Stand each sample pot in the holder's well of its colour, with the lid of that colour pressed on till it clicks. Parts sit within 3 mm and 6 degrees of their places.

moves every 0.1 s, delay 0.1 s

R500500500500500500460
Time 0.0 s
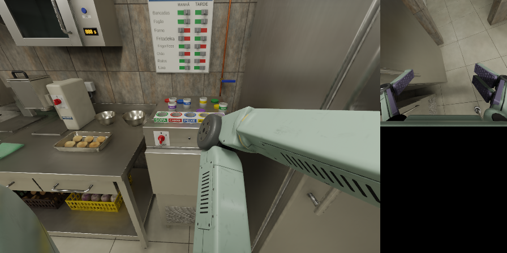C530 R582557255563577511476532408120e520549326

R500500504500499500460
R501499510499496500460e486499501
R502499521498492501460e469496500
R502498534497487502460e453493498
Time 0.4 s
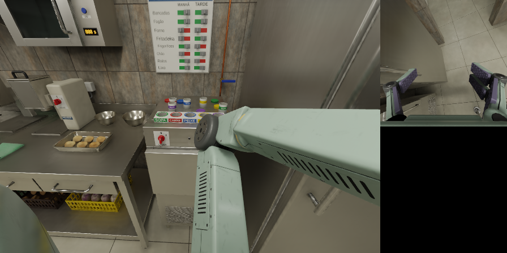C530 R583557258563577512480531407106e518550326

R501498544497484502466e453497497
R501497550496482501500
R499497552496481501500e469505498
R497497555496480501500e461498492
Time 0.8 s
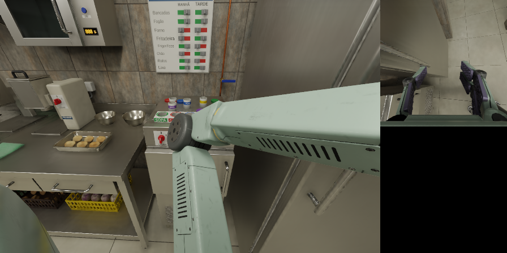C530 R583555276557579522500526403070e501549325

R493497557497480501500e461497491
R491497557497480501500
R488497558496480500500
R486498557496481500500e471500489
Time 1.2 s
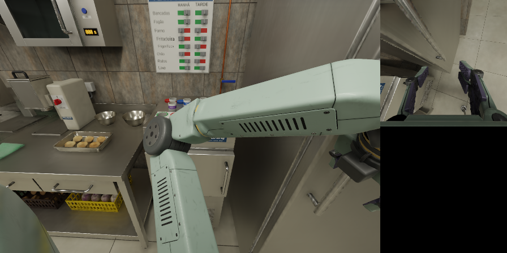C530 R581555299548582532527521406068e487549323

R482497557497481500500e468494485
R480497557497481500500e473495486
R477497556497482500500e480501491
R475498555497482500500e484504494
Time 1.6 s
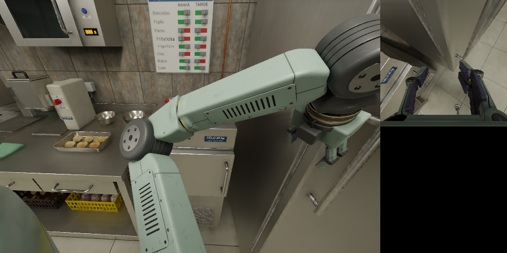C530 R573554322538584538551515415068e476549318

R473497553497482500500
R471497551497482500500
R469498550497483499500
R467498549498483499500
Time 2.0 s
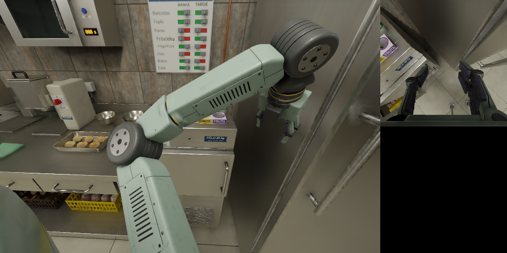C530 R562553343529586542570511429068e470550316

R464497548497483499500
R463497545498483499500
R461497544498484499500e493501496
R459498543498484499500e494501496
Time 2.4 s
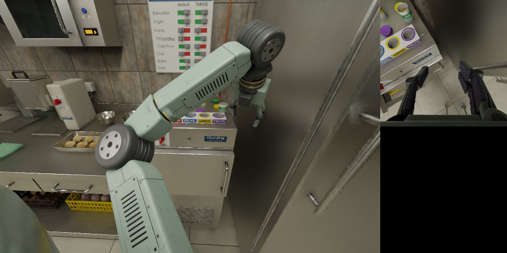C530 R547552363520588544585507448068e465550313

R457498542497483499500e495499496
R455498539498483499500e495498496
R453497537498484499500
R453497535498484499500
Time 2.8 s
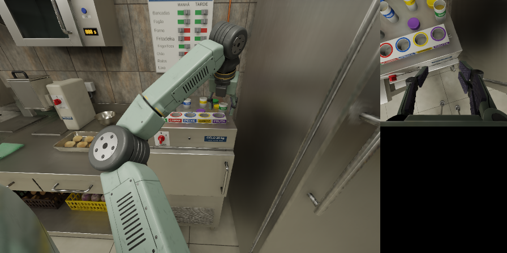C530 R529551380511589543595503468068e463550312

R454497532498485499500
R454497530499485499500
R463498524499488499500
R473499518500491499500
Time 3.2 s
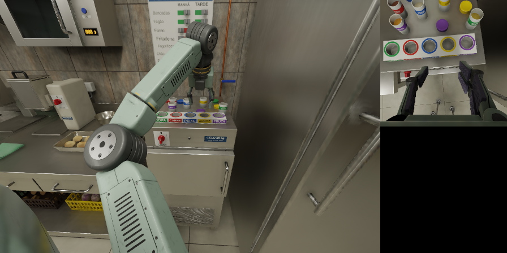C530 R510550393504591542599501489068e462549310

R484499511500495500500
R491499506500497500500
hold
hold
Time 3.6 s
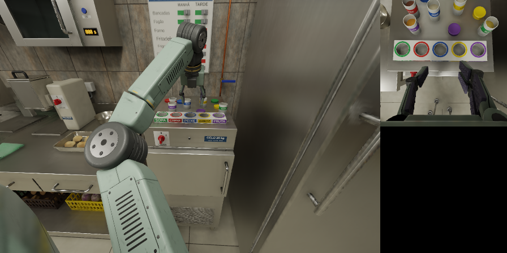C530 R504550397502591541600500496068e463547310

R500500500
hold
R500500500
B502502500
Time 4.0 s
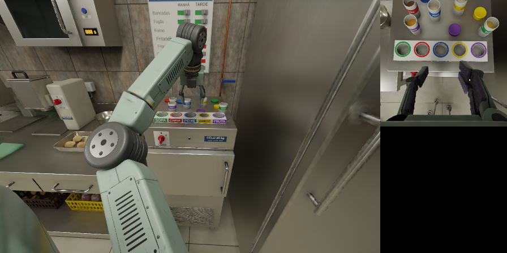C530 R503550397502591541600500496068e463547310

B507506501
B515513501
B523520502
B530526502
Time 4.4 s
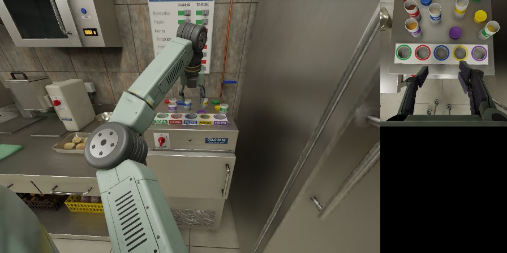C530 R504549397502591542600500496068e463548309

B535531503
B540536503
B544539504
B547542504
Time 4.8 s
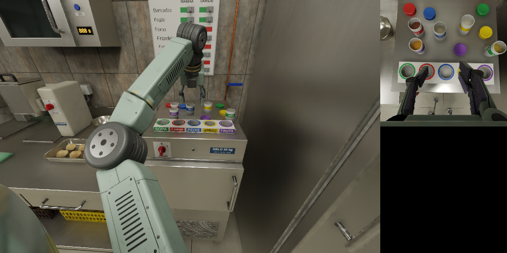C530 R504550397502591542600500496068e463547307

B549543504
B550544504
B549543504
B546541504
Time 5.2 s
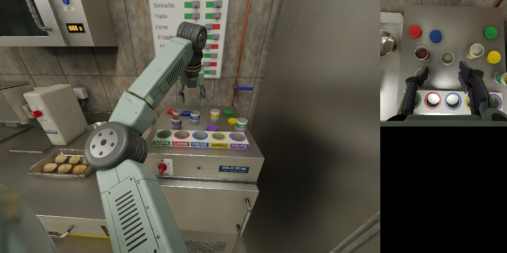C530 R504550397502591541600500496068e463547307

B543538503
B540535503
B535531503
B528525502
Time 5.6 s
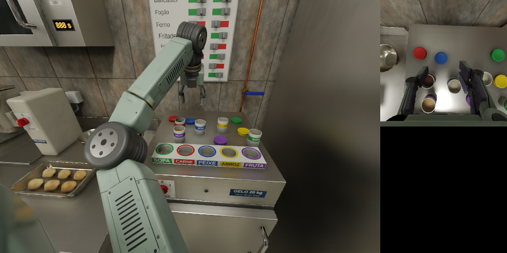C530 R504550397502591541600500496068e463547307

B522519502
B514512501
B507506501
hold
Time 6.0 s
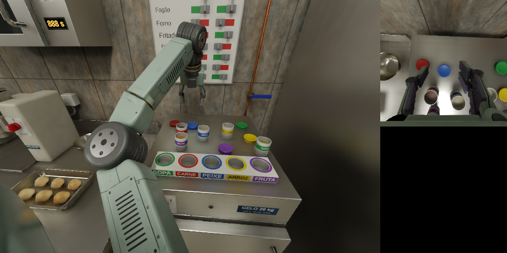C530 R504550397502591541600500496068e463547309

hold
hold
hold
hold
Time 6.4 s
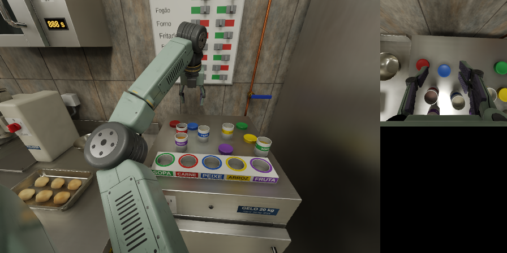C530 R504550397502591542600500496068e463547310

hold
R501504499
R502511498
R501524499
R500536499
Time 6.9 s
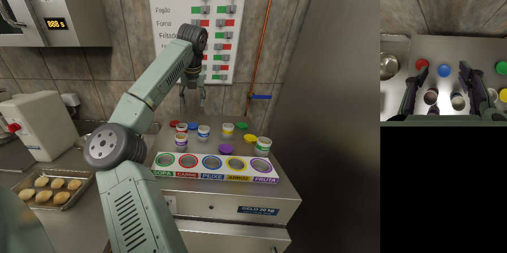C530 R504551397502591542600500496068e462549310

R500543500
R500544500
R500538500
R500529499
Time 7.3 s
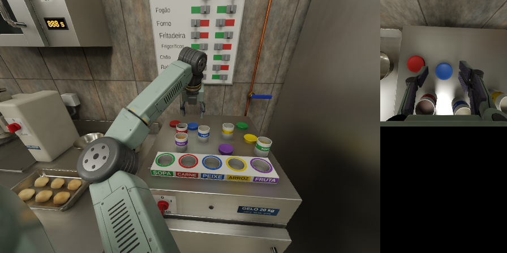C530 R504567396502591542600500496068e455558309

R501519500
R500514500
R500510500
R500506500500500500474
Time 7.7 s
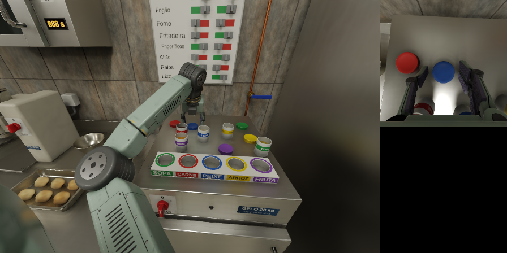C530 R504577396502591542600500496068e453563309

R500503500
hold
hold
hold
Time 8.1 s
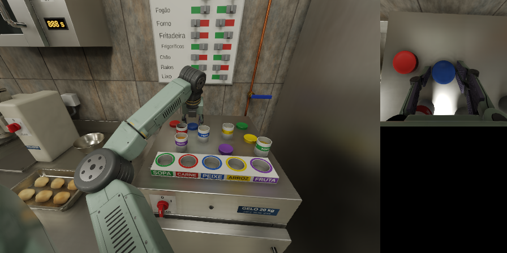C530 R504579396502591542600500496053e452564309

hold
R500495500
R500487500
R501474498
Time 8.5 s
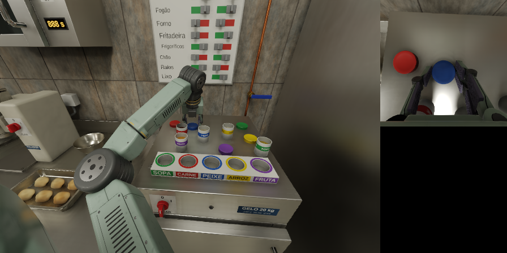C530 R504577396502591542600500496052e453563309

R503464494
R508461484
R514466474500499500500
R517478468e498479489
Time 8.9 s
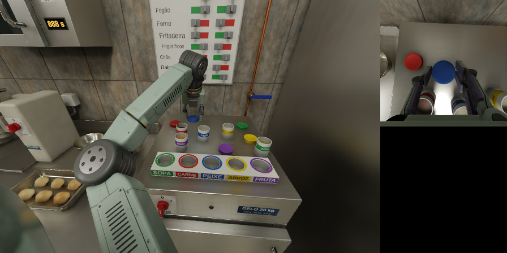C530 R505566394502591542600500496052e455557308

R517491467e494484487
R513499474499499500500
R509501483
R505502492
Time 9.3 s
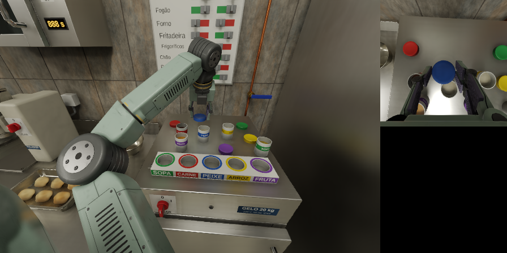C530 R512560381501591542600500497052e453550304

R502503496
R500503499
hold
hold
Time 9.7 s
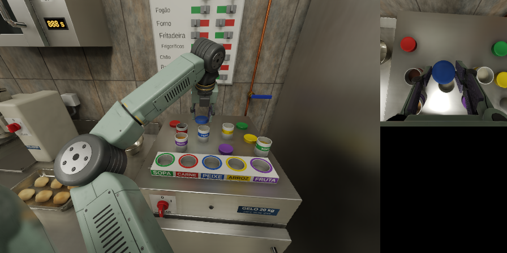C530 R513561379501591541600500498052e453551304

hold
hold
R502500493
R503500485
R504501480
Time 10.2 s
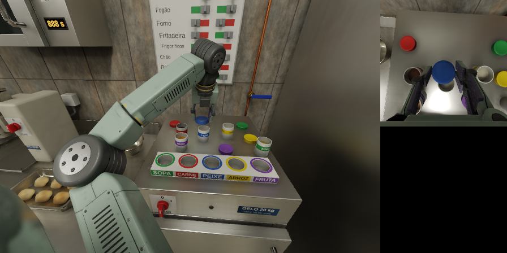C530 R514561376501591541600500498052e452551303

R504502481500500500500
R503505488
R501507494
R500509499
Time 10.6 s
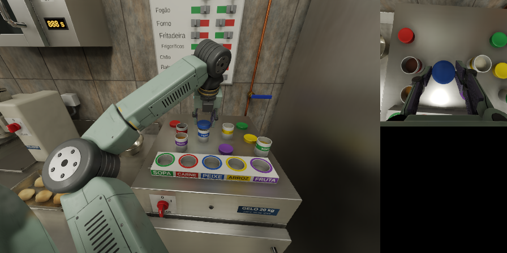C530 R515562371501591542600500498052e450551301

R500509500
R500511500
R500513500
R500514500
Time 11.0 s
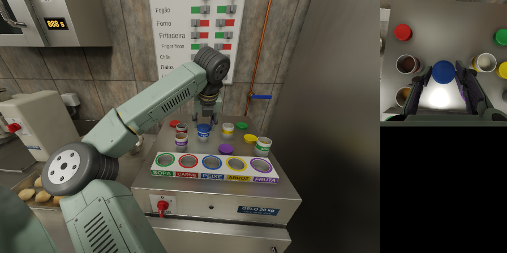C530 R515566371501591542600500498052e449553301

R500516500
R500517501
hold
hold
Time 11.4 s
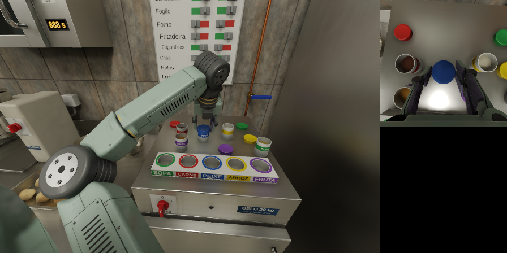C530 R515567371501590544600500498052e448555301

hold
R500509501
R500500500
R501485493
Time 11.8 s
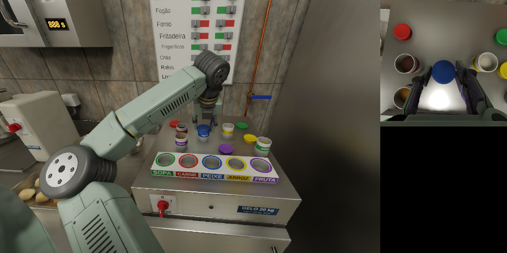C530 R515567371501590543600500498052e448554300

R502470483
R503468466500501500500
R504479454500502500500e490479475
R505490446500503500500e485483469
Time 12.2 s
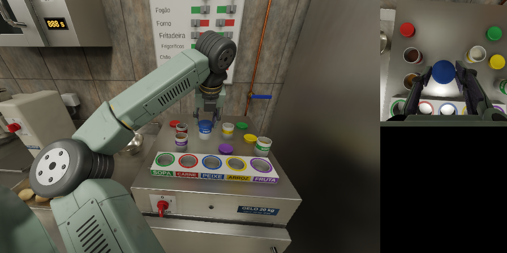C530 R516557361502591542600500497052e448549298

R505495443
R504499447499502500500
R504500453499502500500
R503501465499502500500
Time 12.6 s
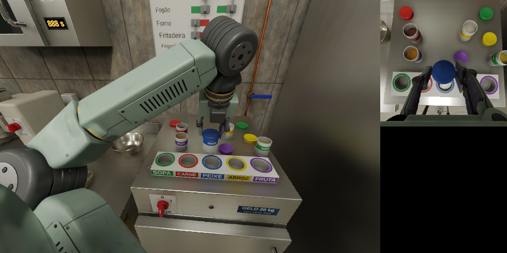C530 R518555339503591542600500494052e443544287

R502502478
R501504490
R501504496
hold
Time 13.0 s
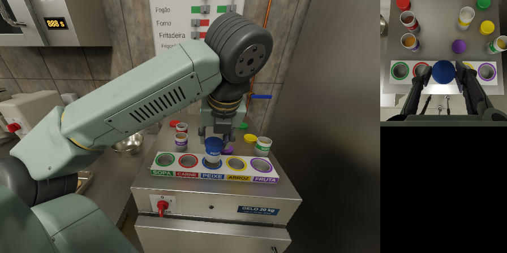C530 R518556331503591542600500492052e441544284

R500501500
hold
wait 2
R499504501
R499509501
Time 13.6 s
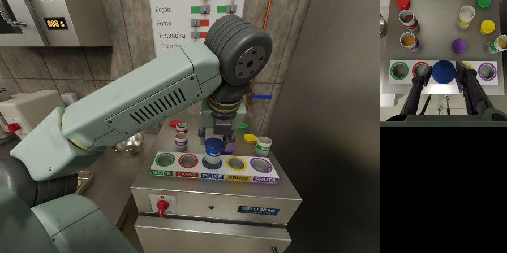C530 R518557331503591542600500492052e440545284

R499513500
R500513499
R500514499
R500514500
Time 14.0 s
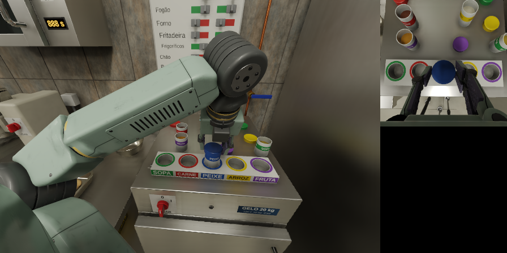C530 R518562331503591542600500492052e439547284

R500510500e496503497
R500506500500500500510e497497493
R500503500500500500509
hold
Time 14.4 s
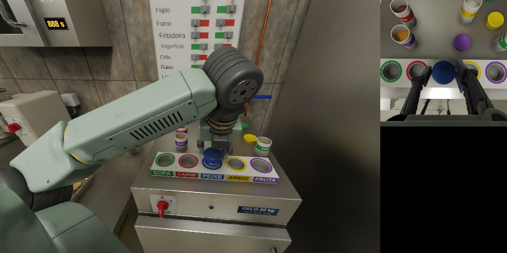C530 R518566331503591542600500492057e438548283

hold
hold
hold
R500493500
R502486502500500500507
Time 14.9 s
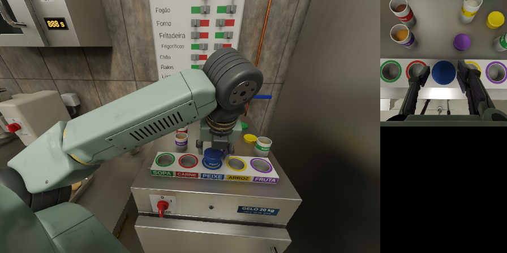C530 R518565331503591542600500492061e438548282

R510480513499501500500e514490516
R520480527e525494534
R528488539498502500500e532497543
R531500543498503500500e533502542
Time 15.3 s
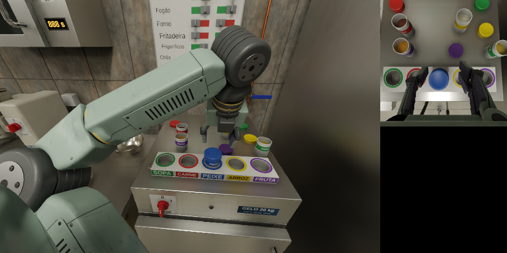C530 R524558338504592540600500491068e443545289

R528514538e525506533
R523526530500502500500
R513527518
R505522507
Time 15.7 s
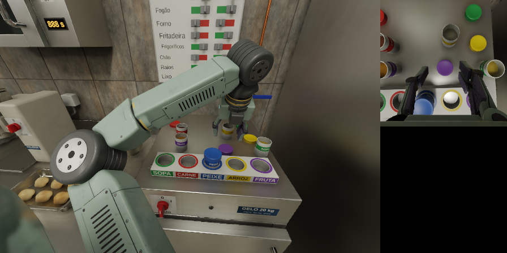C530 R534565353505593538599500488068e454547302

R500514501
R500508500
R500503500
hold
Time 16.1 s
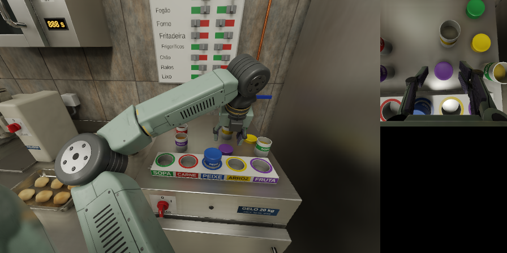C530 R535570354505592538599500488068e453550304

hold
hold
R500508500
R500515500
R500520500
